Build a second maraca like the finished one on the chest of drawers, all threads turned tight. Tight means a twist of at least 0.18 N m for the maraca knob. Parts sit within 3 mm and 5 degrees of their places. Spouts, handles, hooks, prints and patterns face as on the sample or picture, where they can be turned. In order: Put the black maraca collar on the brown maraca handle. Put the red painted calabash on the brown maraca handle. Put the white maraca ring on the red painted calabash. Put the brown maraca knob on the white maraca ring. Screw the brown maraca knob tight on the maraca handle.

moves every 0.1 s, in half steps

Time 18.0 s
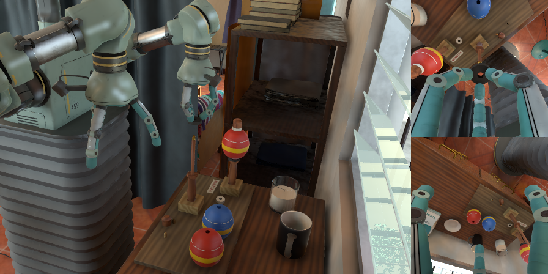C526 R459587409500600500529500596142t500418647i571541647m429541647e405551372 L497593466500600500451500413022t500519646i516489646m485491646e495547536

hold
L499508505
L498522508
L498540508
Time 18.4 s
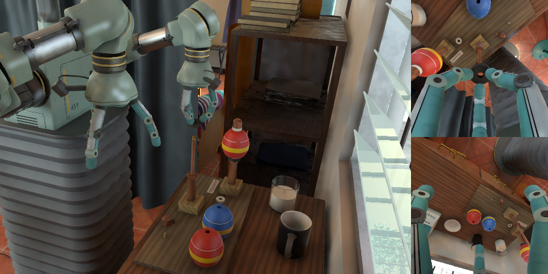C526 R459587409500600500529500596142t500418647i571541647m429541647e405551372 L497596466500600500451500413022t500519646i516489646m485491646e496549536

L498550508
L497546506
L497540506
L498540504
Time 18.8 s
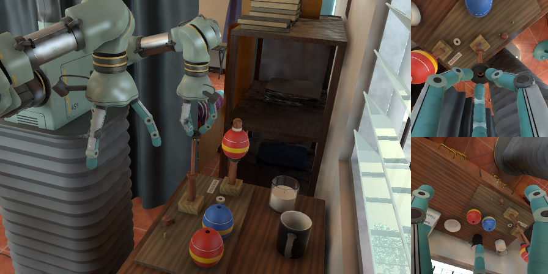C526 R459587409500600500529500596142t500418647i571541647m429541647e405551372 L497605467500600500451500413022t500519646i516489646m485491646e498554537

L498554504
L498570504e514560496
L499586503
L499590503
